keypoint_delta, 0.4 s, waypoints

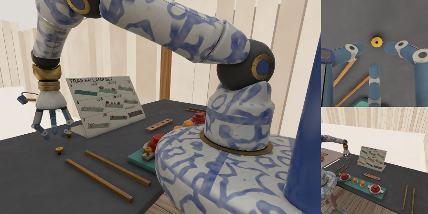R -354 237 550, 0 100 0, 45 0 89, 36, tips 0 -26 147, 22 13 146, -22 13 146. Base. Camera 319, 1 23 97, 100 -3 0

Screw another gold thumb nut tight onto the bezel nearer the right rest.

R506561506498499499498500499i500500500m501500500
